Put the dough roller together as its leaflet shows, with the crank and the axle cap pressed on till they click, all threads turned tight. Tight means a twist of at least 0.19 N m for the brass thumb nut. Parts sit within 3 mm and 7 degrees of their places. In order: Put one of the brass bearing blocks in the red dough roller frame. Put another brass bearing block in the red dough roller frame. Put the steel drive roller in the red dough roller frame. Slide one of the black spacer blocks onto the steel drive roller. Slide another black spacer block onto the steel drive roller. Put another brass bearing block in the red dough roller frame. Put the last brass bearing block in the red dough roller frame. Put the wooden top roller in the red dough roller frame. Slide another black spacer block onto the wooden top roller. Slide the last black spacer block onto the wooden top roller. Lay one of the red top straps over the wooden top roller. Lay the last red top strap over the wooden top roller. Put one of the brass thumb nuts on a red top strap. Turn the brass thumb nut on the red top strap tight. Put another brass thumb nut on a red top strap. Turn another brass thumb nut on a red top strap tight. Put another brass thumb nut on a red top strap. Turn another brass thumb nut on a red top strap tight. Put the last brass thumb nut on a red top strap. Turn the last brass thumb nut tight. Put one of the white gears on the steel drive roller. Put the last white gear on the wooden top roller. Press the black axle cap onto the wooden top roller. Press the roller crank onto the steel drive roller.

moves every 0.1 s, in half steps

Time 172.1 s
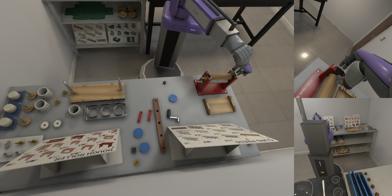C565 R646671376500600500599499516031t515526622i524572623m507571623r492529567l483531559e609622391

R498478502498502500500i500502500m500502500r499501505l500501508
R498470502t500499500i500499500r499500503l500501505
R498468502496504497500r500501503
R498478502r500502504l500501502
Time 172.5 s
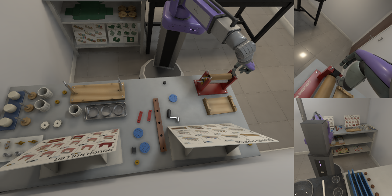C565 R645665376501600498599499514034t515523622i524572623m507572623r492530573l482531565e609618392

Rr500501503l500501502
R498498502r500501504l500501506
hold
hold
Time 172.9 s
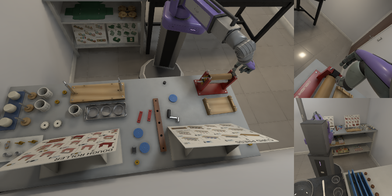C565 R645665376501600498599499514034t515523622i524572623m507572623r492532578l482532570e608617393

R501482494498502500500t500498500i500502500m500502500
R502466488496506499500
R497456479500516502500
R489458474507526507500
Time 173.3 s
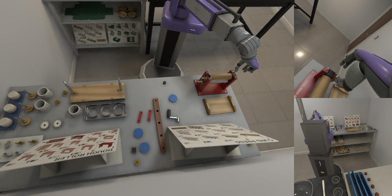C565 R645658373500600498600500507037t515521622i524574623m507574623r492532578l482532570e609612392

R477480475516536514500
R467506475523542521500
R461526475527548524500
R461532473527552524500
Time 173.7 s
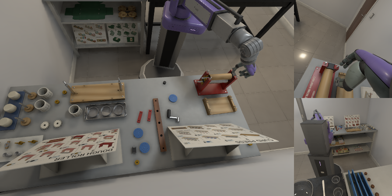C565 R638660368488598518596516477038t515521622i524574623m507574623r492532578l482532570e608610386

R462536469523556523500
R463536461517558523500
R463536459513560522500
R462536456513560522500
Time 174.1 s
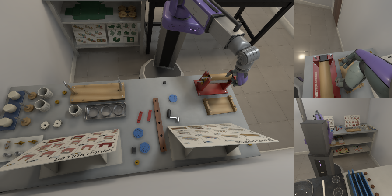C565 R631668360485592537574535443038t515521622i524574623m507574623r492532578l482532570e607615380

R462534456511560522500
R462534456507560521500
R462534456503562521500
R462532456502558518500
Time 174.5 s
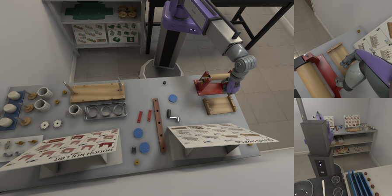C565 R623675351491587548538548421038t515521622i524574623m507574623r492532578l482532570e606620373

R465528463500550516500
R468524467500544514500
R475518474498534512500
R480514481497526508500
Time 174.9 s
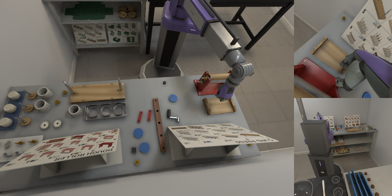C565 R617681345498586551509551414038t515521622i524574623m507574623r492532578l482532570e605624368

R487506492497514504500
hold
R498498502
hold
hold
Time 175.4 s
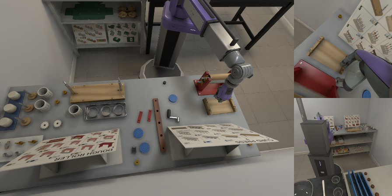C565 R616681344499587550505550414038t515521622i524574623m507574623r492532578l482532570e605625367

B501498500
B505492500
B511484500
B517475500
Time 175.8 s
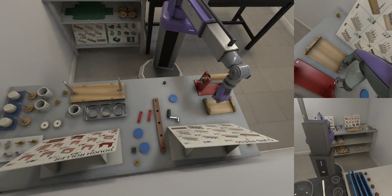C565 R611681342499587550505550413038t515521622i524574623m507574623r492532578l482532570e601624366

B522466499
B527460499
B531454500
B534449500
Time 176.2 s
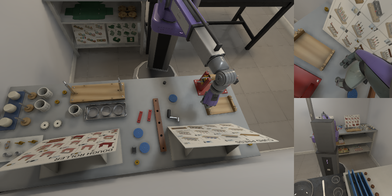C565 R594681334499587550505550413038t515521622i524574623m507574623r492532578l482532570e582624357

B536445499
B538443499
B538443499
B537444499
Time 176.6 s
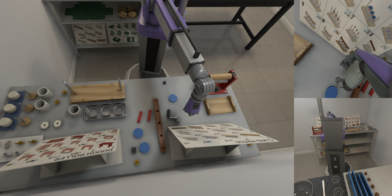C565 R564681320499587550504550414038t515521622i524574623m507574623r492532578l482532570e556624345

B535447499
B534449500
B530455500
B526461499
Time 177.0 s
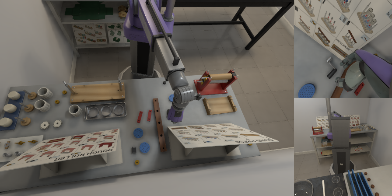C565 R542681310499587550504550414038t515521622i524574623m507574623r492532578l482532570e533625334

B521468499
B516476500
B510485500
B504494500
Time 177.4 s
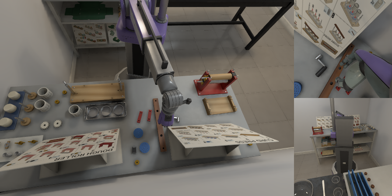C565 R531681305500587550504550414038t515521622i524574623m507574623r492532578l482532570e521624329

hold
hold
hold
hold
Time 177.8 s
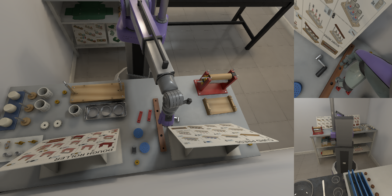C565 R532681305499587550504550414038t515521622i524574623m507574623r492532578l482532570e521625328

hold
hold
R491502495500510502500
R482506483497520506500
R473508474497532508500
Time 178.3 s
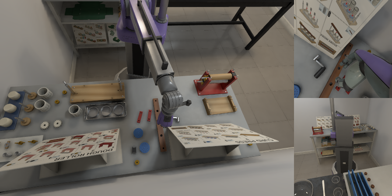C565 R530682303501587550497550413038t515521622i524574623m507574623r492532578l482532570e520625327

R466510467495540509500
R457514458492550513500
R450516453488556516500
R443516448486562516500
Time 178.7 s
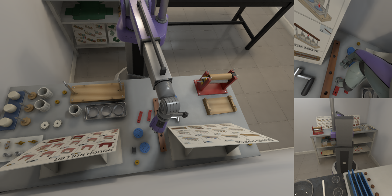C565 R522685295510590543463544418038t515521622i524574623m507574623r492532578l482532570e518628322

R439516445482564516500
R435514443477566517500
R433512442476564517500
R433512442472564516500
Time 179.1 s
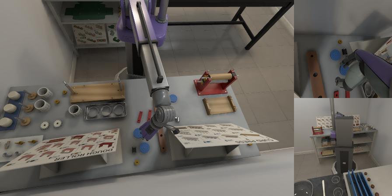C565 R509689282515596524425527439038t515521622i524574623m507574623r492532578l482532570e515632314

R431512444470562516500
R432512448470558516500
R436510455470550514500
R447512462472542512500
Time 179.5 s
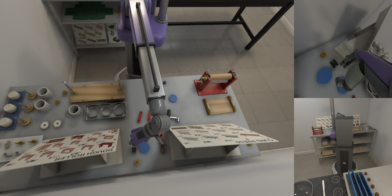C565 R497692271511599502406511468038t515521622i524574623m507574623r492532578l482532570e511638307

R456514470474534511500
R467518477481524507500
R478518487487516504500
R486512496494508503500
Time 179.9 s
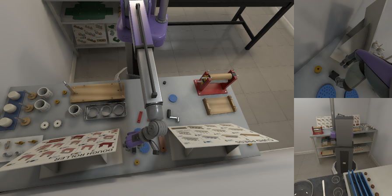C565 R489695265503599485401501488038t515521622i524574623m507574623r492532578l482532570e510644304

R496504501
hold
hold
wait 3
R496496501
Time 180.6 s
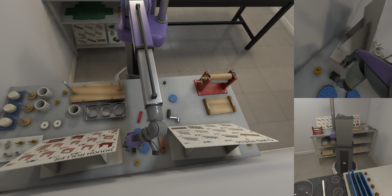C565 R488697264502598483400500490038t515521622i524574623m507574623r492532578l482532570e510645304

hold
R497496504
hold
hold
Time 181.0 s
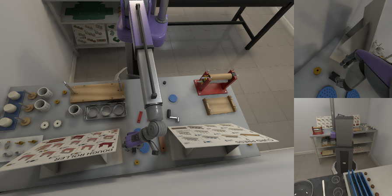C565 R488696264502598483400500490038t515521622i524574623m507574623r492532578l482532570e510645304

hold
R502512498500506500500t500501500m500499500
R507528495500510500500t500508499i499497500m500496499r500499498l500500499
R506540497t500502500i500499500m500498500r499500500l500500501
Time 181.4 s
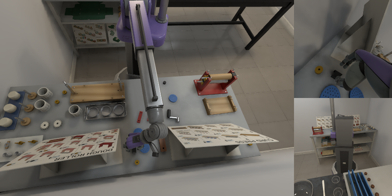C565 R488699263501598483400500494035t515523622i524573623m507573623r492531578l482532570e511648302

R502540500500504500500t500504499i500498500m500497499r500500499l500500501
R500534502t500498500m500501500r499500500
R500524502m500501500r500500499
hold
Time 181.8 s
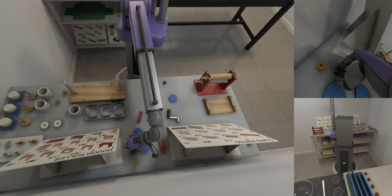C565 R489707263501599483400500496032t515524621i524571623m507572623r491531578l482532570e512654301

R498502502
R498498502
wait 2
Rt500502500i500497500m500497500
Rt500504500i500495500m500496500
Ri500495500m500496500
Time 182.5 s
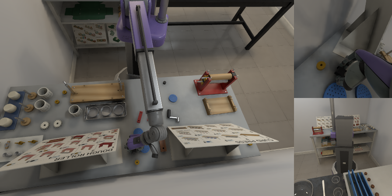C565 R489708263501599483400500496030t515525621i524569623m507570623r491532578l482532570e512655301

Rt500503500i500495500m500496500
Rt500503501i500495500m500496501
Ri500495499m500496500
Rt500499500i500499500m500495500
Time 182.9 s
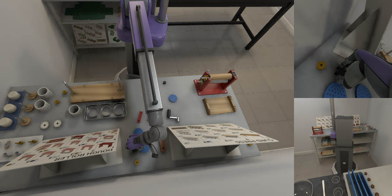C565 R489707263501599483400500496021t515528622i524563623m507565623r491532578l482532570e512655301

Rm500494500
Rt501511497i499496499m500496498l501500499
Rt502521493i499491498m499494496r500499496l501500497
Rt502527490i498489497m499491495l502499496
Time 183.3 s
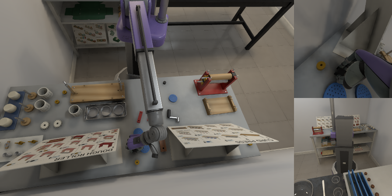C565 R489708263501599483400500496019t516528622i524563623m507563623r491532578l482532570e512655301

Ri498488497m499489495r500499496l502499496
Rt502523491r500499496l502500496
Ri498487496r500499496l501499496
Rr500499496l501499496
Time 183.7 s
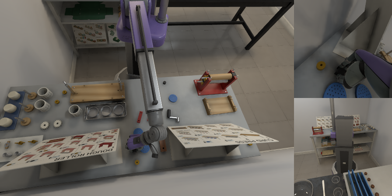C565 R489707263501599483400500496018t515530622i523563623m506563623r492530573l483531563e512655301

Rr500499496l501499496
Rr500499496
R498494502r500499496l500500498
R500478502r500499496
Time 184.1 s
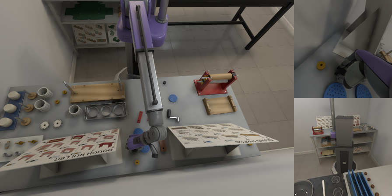C565 R489707263501599483400500496018t515530622i523563623m506563623r492529568l484530559e512654301

R501458504500498498500
R511436510503494496500r500500496l500501499
R522424519507486495500
R547428539515472492500
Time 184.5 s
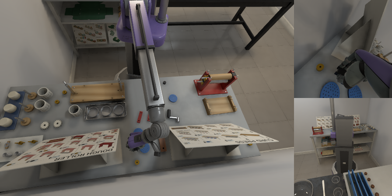C565 R491698264503599484400502493018t515530622i523563623m506563623r492528566l483530557e513644303

R571436556522458489500
R587454572524448485500
R594472581525442481500
R597484588525438481500
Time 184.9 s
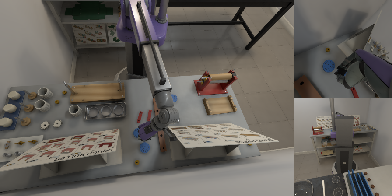C565 R507687277513599501408513463018t515530622i523563623m506563623r492528565l483531557e519632316

R593490589523436483500
R590490593519434482500
R586490594517434482500
R584488596515434482500
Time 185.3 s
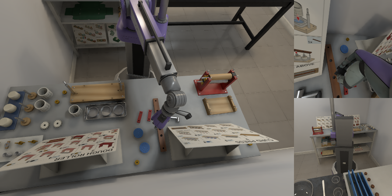C565 R529685298519595526440532426018t515530622i523563623m506563623r492528565l483531557e525628332

R582486596513432482500
R578484593509430481500
R577482589505432480500
R573480587503432480500
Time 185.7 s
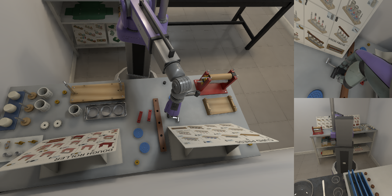C565 R546681317513591539486541410018t515530622i523563623m506563623r492528565l483531557e530625347

R571480584501432480500
R570478580497432479500
R570476576495434479500
R569474574493434479500
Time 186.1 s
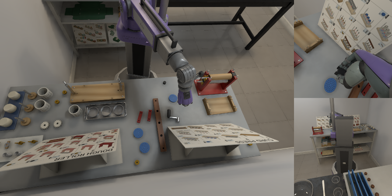C565 R561677334505591542535538414018t515530622i523563623m506563623r492528565l483531557e534623359

R565472569489434478500
R565468567485434476500
R566468563483436476500
R566468563481436473500
